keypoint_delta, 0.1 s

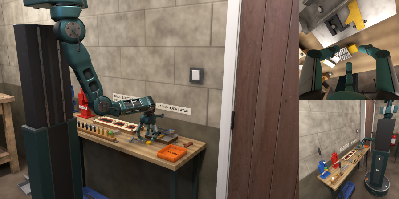R -19 532 1324, -6 99 13, -8 12 -99, 57, tips 0 -37 152, 32 18 152, -32 18 152. Base. Camera 577, 0 23 97, 100 1 0

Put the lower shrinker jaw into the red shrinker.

R500514499501499505500500496t500500500i499499500m501500500 B500500500
